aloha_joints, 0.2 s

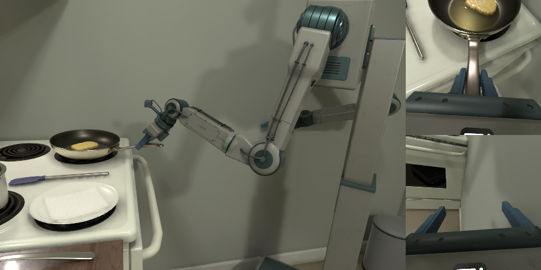R joints -43 27 119 86 -18 91, 334 -255 951, 78 48 -39, 60 -75 28, 110. L joints 8 16 102 3 -69 18, 625 373 987, 65 18 -74, 25 -97 -1, 27. Torso joints 931. Camera -90 1184 1363, 46 -84 -29, -86 -50 5
[0.136, 0.272, 1.774, 0.056, -1.201, 0.308, 0.24, -0.746, 0.474, 2.079, 1.493, -0.323, 1.592, 1.00, 0.931]

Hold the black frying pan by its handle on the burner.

[0.188, 0.099, 1.737, -0.208, -1.252, 0.435, 0.12, -0.700, 0.397, 2.050, 1.484, -0.414, 1.628, 0.94, 0.931]
